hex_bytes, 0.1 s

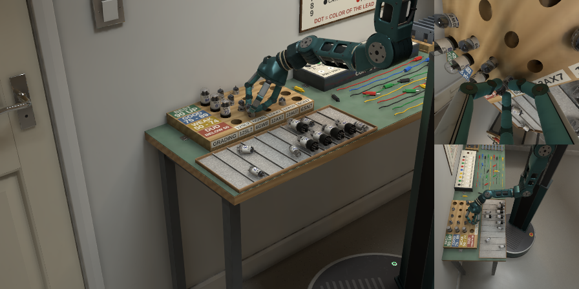R 75 793 1612, -51 85 -15, 68 29 -68, 16, tips 0 -18 152, 11 6 150, -17 10 152. Base. Camera 859, -2 49 87, 100 4 0

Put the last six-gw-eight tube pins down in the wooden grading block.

81481A80D7BA853808FE4800800800800800800800800800800800800
